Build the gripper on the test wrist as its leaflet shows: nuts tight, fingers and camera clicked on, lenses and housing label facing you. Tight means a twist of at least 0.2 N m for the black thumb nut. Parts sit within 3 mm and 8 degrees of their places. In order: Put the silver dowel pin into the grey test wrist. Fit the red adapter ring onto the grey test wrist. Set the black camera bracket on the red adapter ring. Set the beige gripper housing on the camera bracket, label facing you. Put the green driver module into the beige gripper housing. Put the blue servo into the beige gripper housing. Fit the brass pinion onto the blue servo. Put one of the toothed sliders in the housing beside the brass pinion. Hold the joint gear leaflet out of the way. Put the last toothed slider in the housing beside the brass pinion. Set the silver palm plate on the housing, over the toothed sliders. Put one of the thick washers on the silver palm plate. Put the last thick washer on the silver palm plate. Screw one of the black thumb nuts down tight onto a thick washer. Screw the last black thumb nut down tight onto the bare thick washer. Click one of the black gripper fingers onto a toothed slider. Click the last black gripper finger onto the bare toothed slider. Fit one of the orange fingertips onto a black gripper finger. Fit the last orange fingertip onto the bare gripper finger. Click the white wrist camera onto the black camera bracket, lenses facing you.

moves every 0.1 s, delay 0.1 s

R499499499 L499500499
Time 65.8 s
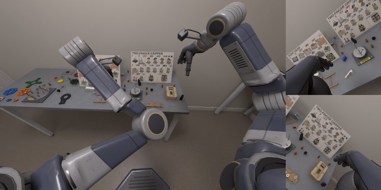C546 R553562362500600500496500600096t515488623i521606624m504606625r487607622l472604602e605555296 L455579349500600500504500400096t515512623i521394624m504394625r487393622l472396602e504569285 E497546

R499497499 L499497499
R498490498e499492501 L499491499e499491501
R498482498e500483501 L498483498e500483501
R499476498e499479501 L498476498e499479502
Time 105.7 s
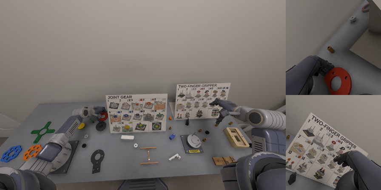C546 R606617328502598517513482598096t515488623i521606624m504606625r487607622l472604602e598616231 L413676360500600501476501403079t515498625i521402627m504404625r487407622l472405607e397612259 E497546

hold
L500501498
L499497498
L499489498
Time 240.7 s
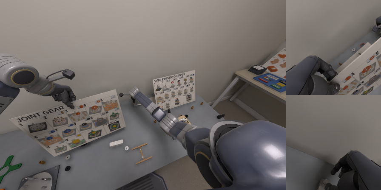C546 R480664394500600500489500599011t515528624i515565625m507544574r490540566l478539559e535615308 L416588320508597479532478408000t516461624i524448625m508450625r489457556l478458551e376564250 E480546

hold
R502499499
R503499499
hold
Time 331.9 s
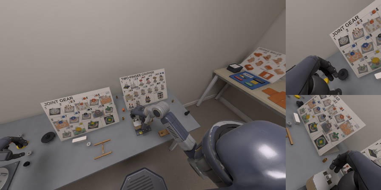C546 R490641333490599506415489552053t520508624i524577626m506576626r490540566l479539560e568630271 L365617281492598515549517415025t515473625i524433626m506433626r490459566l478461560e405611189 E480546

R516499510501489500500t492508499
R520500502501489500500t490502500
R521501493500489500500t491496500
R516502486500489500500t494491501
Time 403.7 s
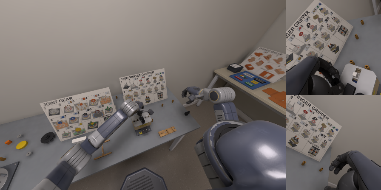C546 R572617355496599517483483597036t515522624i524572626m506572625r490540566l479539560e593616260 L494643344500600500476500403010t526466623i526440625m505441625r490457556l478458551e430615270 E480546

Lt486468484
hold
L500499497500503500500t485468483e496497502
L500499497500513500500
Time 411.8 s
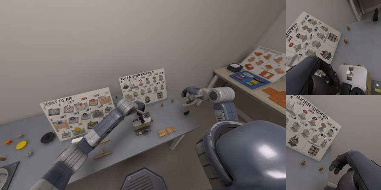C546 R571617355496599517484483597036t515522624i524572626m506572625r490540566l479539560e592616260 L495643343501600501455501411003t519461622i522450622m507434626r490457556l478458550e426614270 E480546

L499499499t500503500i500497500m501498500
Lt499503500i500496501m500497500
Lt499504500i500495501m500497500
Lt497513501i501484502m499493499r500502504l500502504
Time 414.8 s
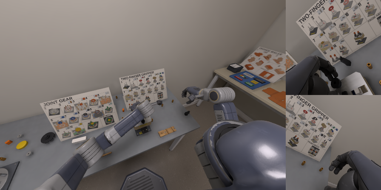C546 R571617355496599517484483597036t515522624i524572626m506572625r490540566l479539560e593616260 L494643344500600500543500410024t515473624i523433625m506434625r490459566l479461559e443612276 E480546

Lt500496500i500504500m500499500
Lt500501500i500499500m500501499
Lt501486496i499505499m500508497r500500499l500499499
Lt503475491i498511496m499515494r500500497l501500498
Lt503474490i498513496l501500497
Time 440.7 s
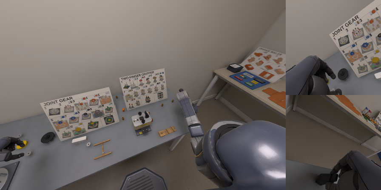C546 R595666362500600500600500499007t515530625i516562627m506544574r490541566l478539560e572624284 L364617280491599515549517415014t515474624i515432625m507457574r490460566l478461559e416627214 E480546

Rt501517495m500500497l501500497
Rt502516495m500500497r500500497
Rm500500497r500500497l500500498
Rm500500497l500500498
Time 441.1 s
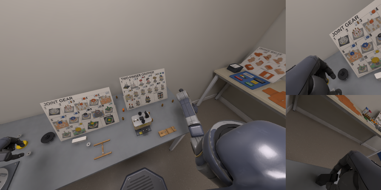C546 R595666362500600500600500499006t515531624i515561626m506544571r490540563l479539557e572624284 L364617280491599515549517415014t515474624i515432625m507457574r490460566l478461559e416627214 E480546

Rm500500497r500500497l500500498
hold
R501496500m500500497r500501497l500501498
R501490500
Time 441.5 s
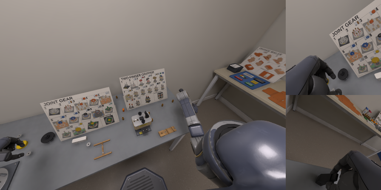C546 R595666362500600500600500499006t515531624i515561626m506544567r490540559l479540554e571624284 L364616280491599515549517415014t515474624i515432625m507457574r490460566l478461559e416627214 E480546

R499481499500499500500m500500497r500501498l500501498e506496502
R496470498500498500500
R489462496501494499500m500501498r499501498l500501498
R479460493501489499500
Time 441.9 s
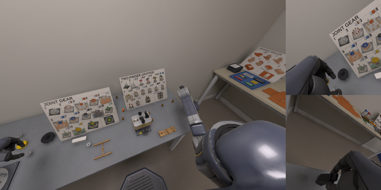C546 R594656362500600501600500501006t515531624i515561626m506544564r490541557l478541552e573623285 L364617280491599515549517415014t515474624i515432625m507457574r490460566l478461559e416628214 E480546

R470464490500484498500
R462471488501480498500e498505490
R457477487501477498500e496506488
R455480487501476497500e494506489
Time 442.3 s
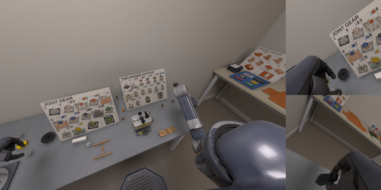C546 R579642358503600503596497528007t515531624i515561626m506545563r490542556l478542551e573625282 L364617280491599515549517415014t515474624i515432625m507457574r490460566l478461559e417627214 E480546

R455481486501475497500e493505491
R455481486501475498500e494504493
R455481487501476499500e495502497
R455481487502476499500e497501501
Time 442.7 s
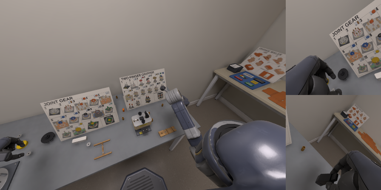C546 R559633353506600506579492561007t515532624i515561626m506545563r490542556l478542551e570627278 L365617280491599515549517415014t515474624i515432625m507457574r490460566l478461559e417628214 E480546

R455481486502476498500e498500504
R455481486502476499500e499498508
R456480486502475499500e500496512
R456481486502475499500e499495517
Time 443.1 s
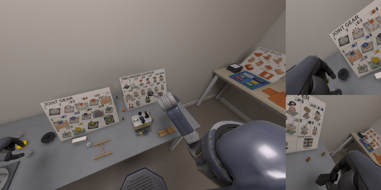C546 R539625347505599511551488585007t515532624i515561626m506545563r490542556l478542551e569627279 L365617280491599515549517415014t515474624i515432625m507457574r490460566l478461559e417628214 E480546

R456481487502476500500e498494520
R456481487503476500500e496492523
R456480487503476500500e495491525
R456481486503476501500e492489527
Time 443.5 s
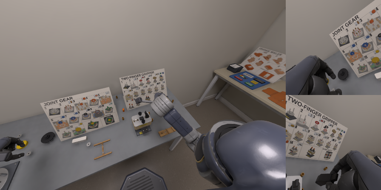C546 R519616342502599517516483597007t515532624i515561626m506545563r490542556l478542551e568624288 L365617280491599515549517415014t515474624i515432625m507457574r490460566l478461559e417627214 E480546

R457483486503475501500
R457486487502475500500
R461499488502478500500
R470519491502484501500e503509484
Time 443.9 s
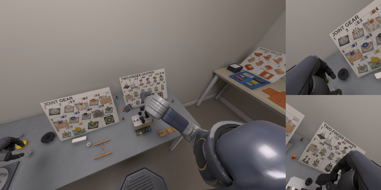C546 R499609336495598520479479596007t515532624i515561626m506545563r490542556l478542551e564619299 L365617280491599515549517415014t515474624i515432625m507457574r490460566l478461559e417627214 E480546

R483533494501490501500
R494538497
R499534499501499501500
R501525499e508508469
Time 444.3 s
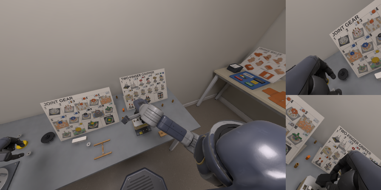C546 R492624334492598520467478592007t515532624i515561626m506545563r490542556l478542551e566625287 L365617280491599515549517415014t515474624i515432625m507457574r490460566l478461559e417627214 E480546

R501516499
hold
hold
hold
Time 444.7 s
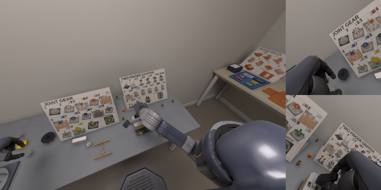C546 R492630334492597521467477592007t515532624i515561626m506545563r490542556l478542551e568628279 L365617280491599515549517415014t515474624i515432625m507457574r490460566l478461559e417628214 E480546

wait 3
R502500500
hold
R502500499
hold
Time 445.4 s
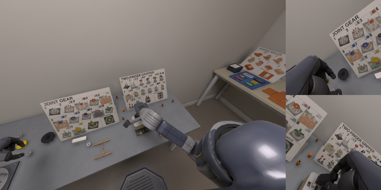C546 R492630335492597521467477592007t515532624i515561626m506545563r490542556l478542551e568628279 L365617280491599515549517415014t515474624i515432625m507457574r490460566l478461559e417628214 E480546

hold
R501503496501499501500
R500505492502499501500
R500505491502499501500
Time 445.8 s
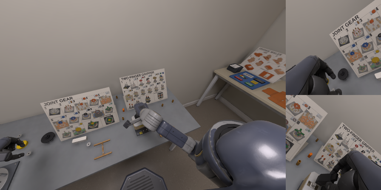C546 R492630334491597521466477591007t515532624i515561626m506545563r490542556l478542551e569628277 L365617280491599515549517415014t515474624i515432625m507457574r490460566l478461559e417628214 E480546

R500504492502499501500
R501503495e505499496
R501503498
hold
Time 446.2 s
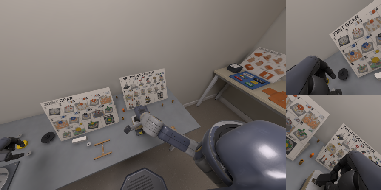C546 R492632331490597524466474590007t515532624i515561626m506545563r490542556l478542551e573627275 L365617280491599515549517415014t515474624i515432625m507457574r490460566l478461559e417628214 E480546

R500501500
R500500501t501515496i503484494m500500499r500501500
R500499502499500500500
R500499504495500498500
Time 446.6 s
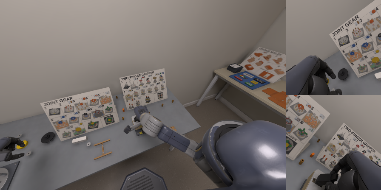C546 R491633332490597524466474590007t515531624i515561626m506545563r490542556l478542551e573627275 L365617280491599515549517415014t515474624i515432625m507457574r490460566l478461559e417628214 E480546

R499500505490500496500e477505512
R498500505488500496500e482499525
R498500506489500496500
R499500505493500497500
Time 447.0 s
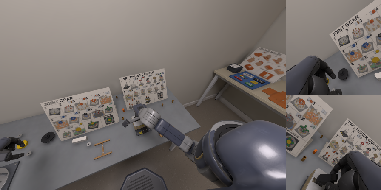C546 R491633333494599511465488593007t515531624i516560625m506545562r490543556l478542551e565628280 L365617280491599515549517415014t515474624i515432625m507457574r490460566l478461559e417628214 E480546

R500501502495500498500
Rt503517495i502486495
hold
hold
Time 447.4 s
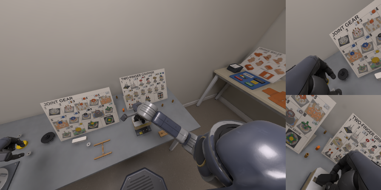C546 R490633334498600502464497593007t515531624i516560625m506545562r490543556l478542551e563626287 L365617280491599515549517415014t515474624i515432625m507457574r490460566l478461559e417628214 E480546

hold
hold
R501503499
R501505499t503526490i504475489m500500501r500500501l500500501
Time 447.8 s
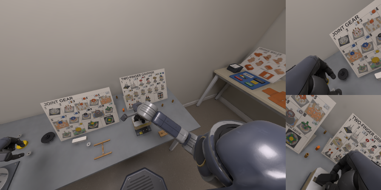C546 R490633334498600503464497593007t515531624i516561625m506545562r490543556l478542551e563626287 L365617280491599515549517415014t515474624i515432625m507457574r490460566l478461559e417628214 E480546

R501506499t505539481i507464480
R501506499t506541479i508462478
R501506499t506541479i507461477r500501499l501500500
R500507499
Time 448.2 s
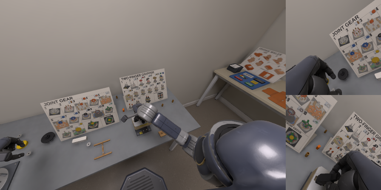C546 R490636334498600503465496593005t515532624i516560625m506545563r490543557l478542552e564627284 L365617280491599515549517415014t515474624i515432625m507457574r490460566l478461559e417628214 E480546

R500509499
R500511499m500500499l500500499
hold
hold
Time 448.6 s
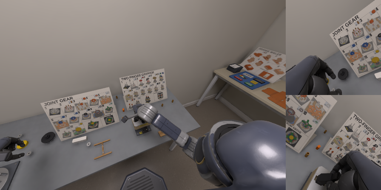C546 R490637335497600504465495593005t515533624i516561625m506545563r490543556l478542551e563628283 L364617281491599515549517415014t515474624i515432625m507457574r490460566l478461559e417628215 E480546

hold
R500505500
R500500500
R501498500
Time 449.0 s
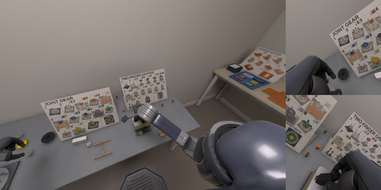C546 R490636335497600503464496593005t515534624i516561625m506545562r490543556l478542551e563628284 L364617281491599515549517415014t515474624i515432625m507457574r490460566l478461559e417628215 E480546

R501496499
hold
hold
hold
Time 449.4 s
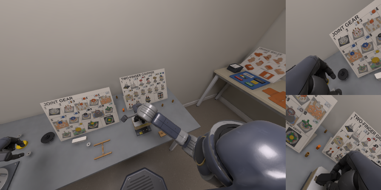C546 R490636334498600503464497593005t515533624i516561625m506545562r490543556l478542551e563627284 L365617280491599515549517415014t515474624i515432625m507457574r490460566l478461559e417627214 E480546

R501497499
Rt504531486i506468485
Rt501511497i502488497
Rt500499500i500501500
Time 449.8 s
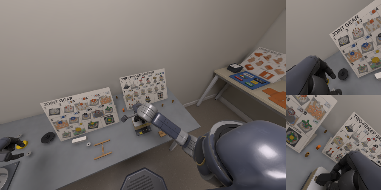C546 R490636334498600503464497593005t515533624i516562626m506545562r490543556l478542551e563627284 L365617280491599515549517415014t515474624i515432625m507457574r490460566l478461559e417627214 E480546

Rt500498500i500502500
Rt500497499i499503499
Rt500497499i499503499
Rt501495500i500504499m500499505r500498503l501499504
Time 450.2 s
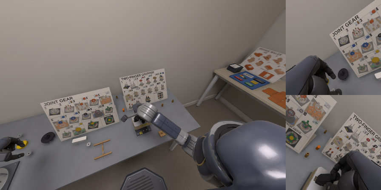C546 R490635334498600503464496593010t515530624i515565625m506545562r490543556l478542551e563627285 L365617280491599515549517415014t515474624i515432625m507457574r490460566l478461559e417628214 E480546

Rt500496501i500503500m500499504r500499503l500499503
Rt500498501i500501500m500499508r500498506l501498506
Rm500500505r500499503l500499503
Rm500500503l500500503
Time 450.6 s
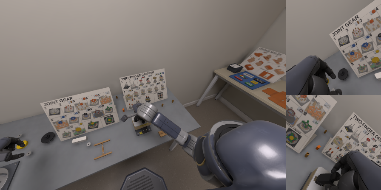C546 R490635334498600503464497593015t515526624i515568625m507544569r490541561l478540555e563627285 L365617280492599515549517415014t515474624i515432625m507457574r490460566l478461559e417628214 E480546

Rm500500502r500500502l500500502
Rm500500502
R501498499t500499500r500500502
R501492499m500500502r500500502l501500501
R501484499m500500502r500500502
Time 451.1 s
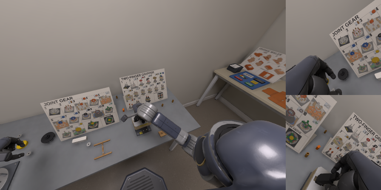C546 R490635334498600503464497593015t515526624i515568625m507544572r490541563l478540558e563627285 L365617280491599515549517415014t515474624i515432625m507457574r490460566l478461559e417628214 E480546

R498474499500499500500l501500501
R492470497500498500500r500499501
R476484492500493500500r500499501e486486531
R461502488499489500500e483490522
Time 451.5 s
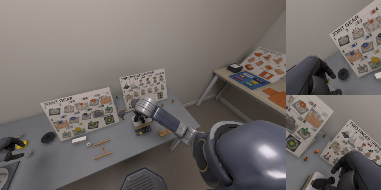C546 R487624333498600503462496592016t515525624i515568625m507543573r490540565l479540559e560623296 L364617280491599515549517415014t515474624i515432625m507457574r490460566l478461559e417628214 E480546

R454510486499487500500e479493516
R453512485500486500500e477493513
R453513485500486500500e477493512
R454513486500486500500e475492511
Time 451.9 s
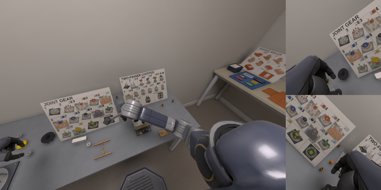C546 R467629327499600501444498583016t515525624i515568625m507543573r490540566l479540559e552619304 L365617280491599515549517415014t515474624i515432625m507457574r490460566l478461559e417628214 E480546

R454513486500486500500e474492510
R454513486500487501500e473491509
R454513486500487501500e472490508
R454513486500486500500e470489506
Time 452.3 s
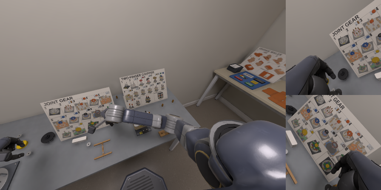C546 R446634321499600501428499570016t515525624i515568625m507543573r490540566l479540559e540614309 L365617280491599515549517415014t515474624i515432625m507457574r490460566l478461559e417627214 E480546

R453513486500486500500e469488504
R454513486500487501500e468487502
R457512487500487501500
R461511488500488500500
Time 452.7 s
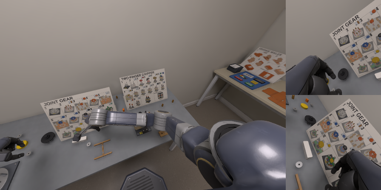C546 R425640315500600500415500553016t515525624i515568625m507543573r490540566l479540559e525609311 L365617280491599515549517415014t515474624i515432625m507457574r490460566l478461559e417628214 E480546

R470509491500491501500
R481506494500494501500
R492502498500497501500
hold
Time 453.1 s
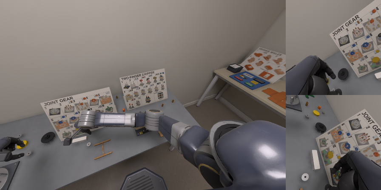C546 R413644312501600500409501543016t515525624i515568625m507543573r490540566l479540559e515604310 L365617280491599515549517415014t515474624i515432625m507457574r490460566l478461559e418628214 E480546

hold
hold
hold
B501503500
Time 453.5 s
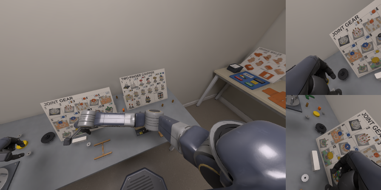C546 R413644312500600500409500542016t515525624i515568625m507543573r490540566l479540559e514604310 L365617280491599515549517415014t515474624i515432625m507457574r490460566l478461559e417628214 E480546

B502509500
B504515500
B506521500
B508527501
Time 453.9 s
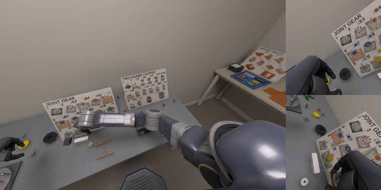C546 R412644312500600500409500542016t515525624i515568625m507543573r490540566l479540559e514604310 L364616280491599515549517415014t515474624i515432625m507457574r490460566l478461559e417628214 E480546

B510532501
R500500499 B511537501
B512542501
B513547501
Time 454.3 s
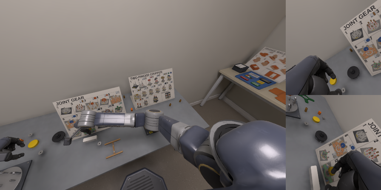C546 R412644312500600500409500542016t515525624i515568625m507543573r490540566l479540559e516604310 L364617280491599515549517415014t515474624i515432625m507457574r490460566l478461559e419628214 E480546

B514550501
B516554501
B517557501
B517559501
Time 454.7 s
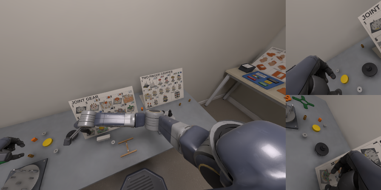C546 R412644312500600500409500542016t515525624i515568625m507543573r490540566l479540559e517604310 L364617280491599515549517415014t515474624i515432625m507457574r490460566l478461559e420628214 E480546

B517561501
B518562502
B518562502
B518562501
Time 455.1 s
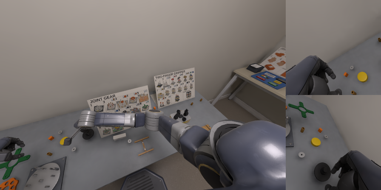C546 R413644312500600500409500542016t515525624i515568625m507543573r490540566l479540559e518604310 L365617280492599515549517415014t515474624i515432625m507457574r490460566l478461559e421628214 E480546

B517562501
B517561501
B517559501
B516557501
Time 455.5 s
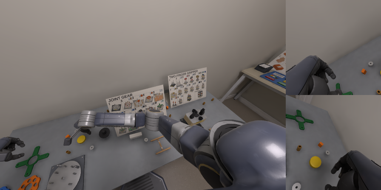C546 R413644312500600500409500542016t515525624i515568625m507543573r490540566l479540559e518605310 L365617280492599515549517415014t515474624i515432625m507457574r490460566l478461559e421628214 E480546

B515553502
B515550501
B514546501
B512541501
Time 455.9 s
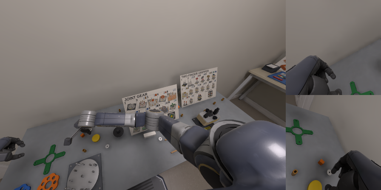C546 R413644312500600500409500542016t515525624i515568625m507543573r490540566l479540559e518605310 L365617280492599515549517415014t515474624i515432625m507457574r490460566l478461559e420628214 E480546

B510536501
B509531501
B507526500
B506520500
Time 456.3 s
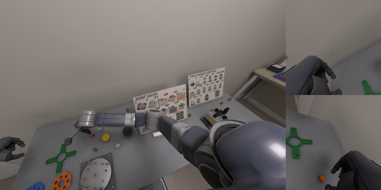C546 R413644312500600500409500542016t515525624i515568625m507543573r490540566l479540559e517605310 L365617280492599515549517415014t515474624i515432625m507457574r490460566l478461559e420628214 E480546

B504514500
B502508501
hold
hold
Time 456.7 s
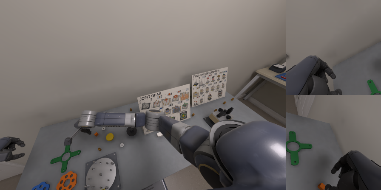C546 R413644312500600500409500542016t515525624i515568625m507543573r490540566l479540559e516605310 L365617280492599515549517415014t515474624i515432625m507457574r490460566l478461559e418628214 E480546

hold
hold
hold
hold
